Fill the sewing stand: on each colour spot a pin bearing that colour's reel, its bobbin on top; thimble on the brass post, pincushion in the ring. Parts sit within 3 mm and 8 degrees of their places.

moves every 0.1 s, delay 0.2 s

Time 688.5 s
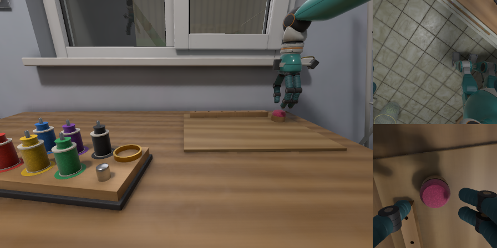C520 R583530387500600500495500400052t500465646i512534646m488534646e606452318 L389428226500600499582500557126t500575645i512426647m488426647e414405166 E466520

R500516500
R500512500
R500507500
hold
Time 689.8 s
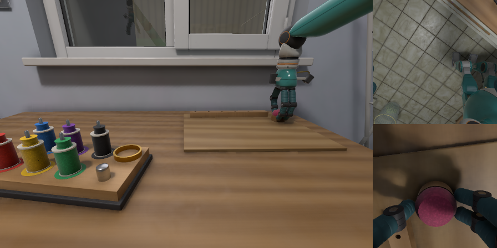C520 R583539387500600500495500400039t500471646i512528647m488527646e605455319 L389428226500600499582500557126t500575645i512426647m488426647e414405166 E466520

Rt500504498i500497499m500498499
Rt500508498i500494499m500495499
Rt500511497i500491498m500492498
hold
hold
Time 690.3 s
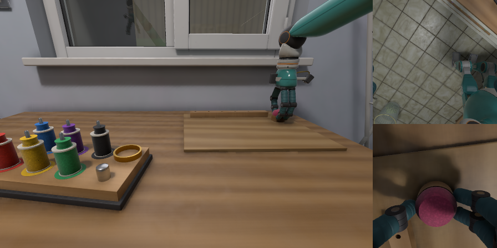C520 R583539387500600500495500400037t500473645i512527646m488526646e605455319 L389428226500600499582500557126t500575645i512426647m488426647e414405166 E466520

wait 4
R496488497
R490478494
R477477486
R464484479
R458490475
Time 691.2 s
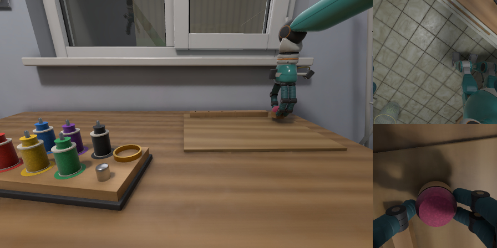C520 R580533385500600500495500400037t500473645i512527646m488526646e606451317 L389428226500600499582500557126t500575645i512426647m488426647e414405166 E466520

R456494474500500500500
R456497474
R456499473
R456499473
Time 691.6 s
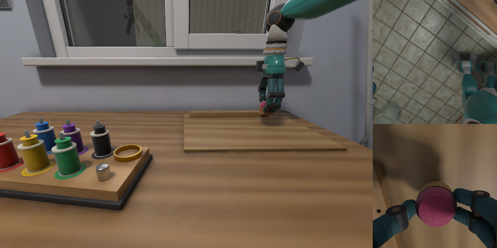C520 R562529373500600500495500400037t500473645i512527646m488526646e607450317 L389428226500600499582500557126t500575645i512426647m488426647e414405166 E466520

R455500473500500501500e489502509
R455500474e485500511
R455500474e483504513
R456500473e479507515
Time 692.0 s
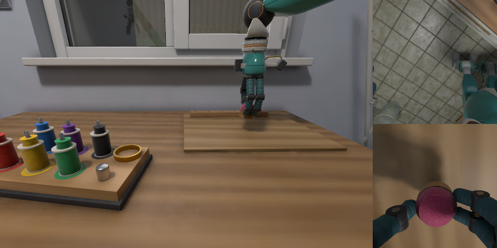C520 R543528361500600500495500400037t500473645i512527646m488526646e602451321 L389428226500600499582500557126t500575645i512426647m488426647e414405166 E466520

R456500473
R455499474
R456500473
R455500473500500501500
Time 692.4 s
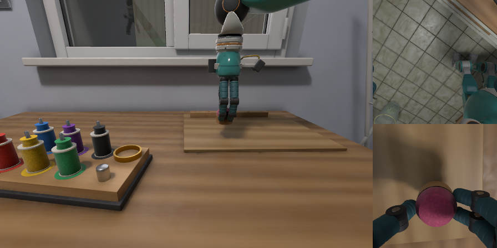C520 R524528349501600500495500400037t500473645i512527646m488526646e592454327 L389428226500600499582500557126t500575645i512426647m488426647e414405166 E466520

R455500473e466505514
R456500473
R456500473
R456500473499500501500
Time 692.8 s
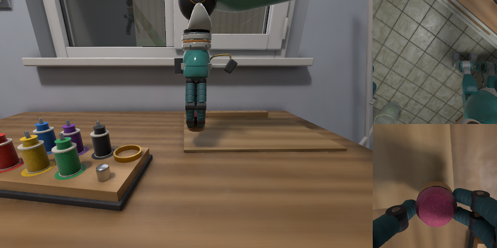C520 R505528337500600501495501400037t500473645i512527646m488526646e576457333 L389428226500600499582500557126t500575645i512426647m488426647e414405166 E466520

R455499473
R457500474e455504504
R460500476
R468500480
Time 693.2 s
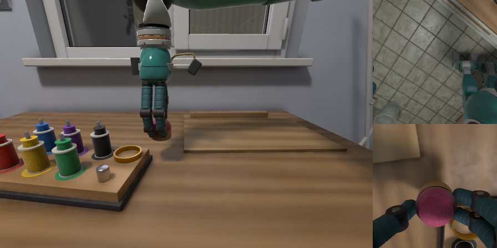C520 R486528325500600500495500400037t500473645i512527646m488526646e557461336 L389429226500600499582500557126t500575645i512426647m488426647e414405166 E466520

R476499485
R487499492
hold
hold
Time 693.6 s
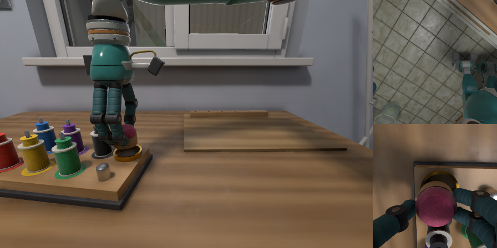C520 R473528317500600500495500400037t500473645i512527646m488526646e546462336 L389428226500600499582500557126t500575645i512426647m488426647e415405166 E466520

hold
hold
R506505500
R511509500
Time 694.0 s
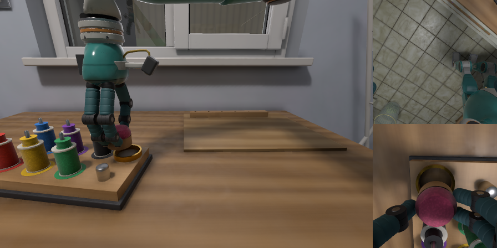C520 R473528317500600500495500400037t500473645i512527646m488526646e546462336 L389428226500600499582500557126t500575645i512426647m488426647e414405166 E466520

R509510500500501500500
R503508499
R500505499
R500502500
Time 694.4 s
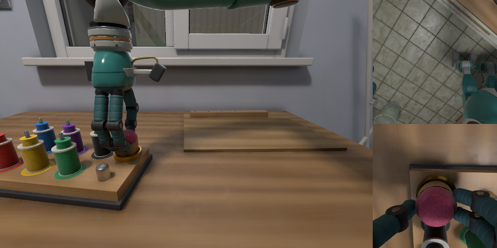C520 R476531317500600500494500400037t500473645i512527646m488526646e549463336 L389428226500600499582500557126t500575645i512426647m488426647e414405166 E466520

hold
hold
R500501500
R500502500500500501500t500507499i500493499m500494499
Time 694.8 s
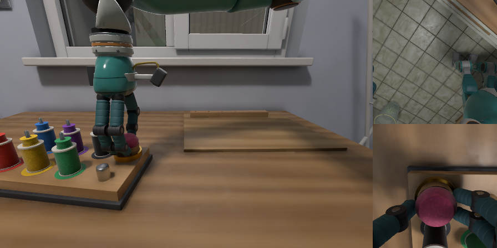C520 R476532317500600500494500400037t500473645i512527646m488526646e549464336 L389428226500600499582500557126t500575645i512426647m488426647e414405166 E466520

R500503500t500502500i500498500m500498500
Rt500499500i500501500m500501500
R500501500t500498500i500502500m500502500
Rt500497500i500504500m500504500
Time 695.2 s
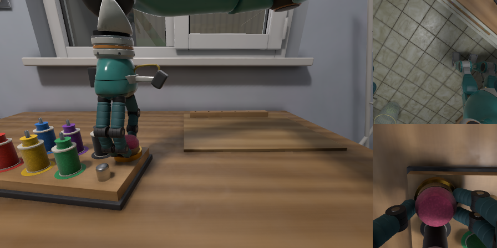C520 R476533317499600500494500400038t500472646i512528647m488527647e549464336 L389428226500600499582500557126t500575645i512426647m488426647e414405166 E466520

Rt500497500
Ri500502500
R500497500m500502500
R500486498t500499500
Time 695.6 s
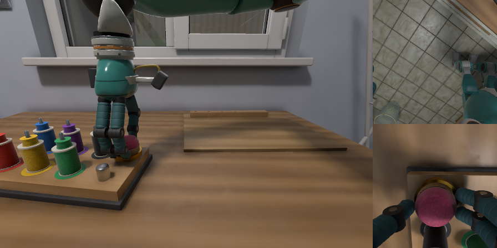C520 R476533317499600500494500400045t500469646i512531647m488530647e549464336 L389428226500600499582500557126t500575645i512426647m488426647e414405166 E466520

R499472495
R498461489e499477499
R497458482500501500500t500496500i500504500m500504500
R497462480500507500500t500488500i500512500m500512500
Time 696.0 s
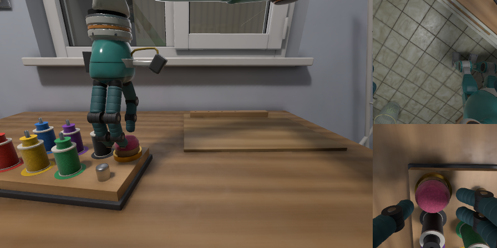C520 R476522314499600500495500400046t500468646i512531647m488531647e549458336 L389428226500600499582500557126t500575645i512426647m488426647e414405166 E466520

R497468481500513500500t500480500i500520500m500520500
R497471481500516499500t500477500i500523500m500523500
R497471479499517499500
R497471477499517500500t500491499e489479494
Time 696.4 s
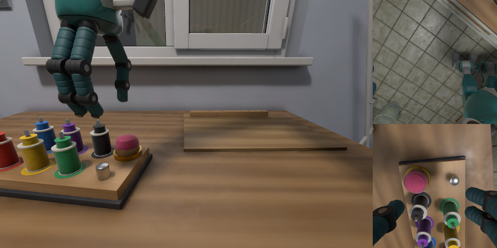C520 R466508307499600501477501403082t500450646i512549647m488549647e536451334 L378429229500600499583500555126t500575645i512426647m488426647e402406169 E466520

R496471476500515500500
R497476480500512499500
R498483485499509499500
R498491492499505500500
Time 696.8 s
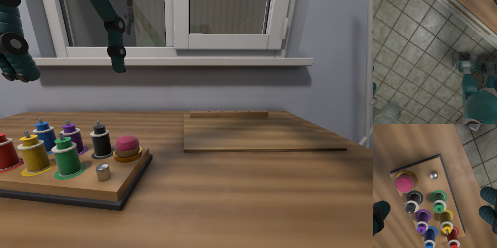C520 R474495296500600501457501410099t500441645i512557647m488558647e540442332 L389428226500600499582500557126t500575645i512426647m488426647e414405166 E466520

hold
hold
hold
hold
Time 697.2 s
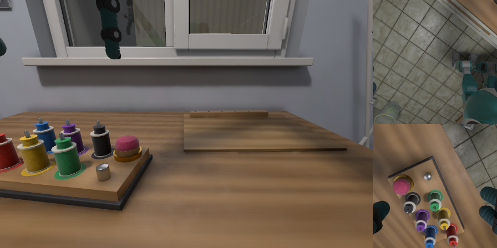C520 R474493294500600500453500412100t500441645i512558647m488558647e539441331 L389428226500600499582500557126t500575645i512426647m488426647e414405166 E466520

hold
hold
hold
hold
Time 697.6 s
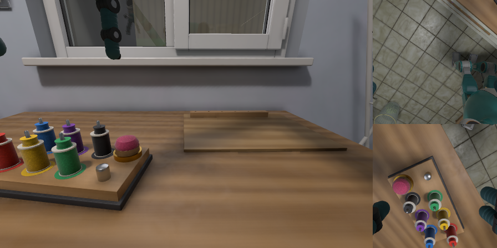C520 R474493294500600500453500412100t500441645i512558647m488558647e539441331 L389428226500600499582500557126t500575645i512426647m488426647e414405166 E466520

hold
hold
hold
hold
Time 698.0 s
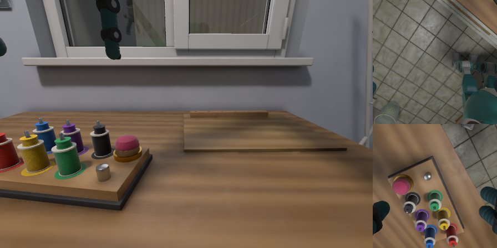C520 R474493294500600500453500412100t500441645i512558647m488558647e539441331 L389428226500600499582500557126t500575645i512426647m488426647e414405166 E466520

done
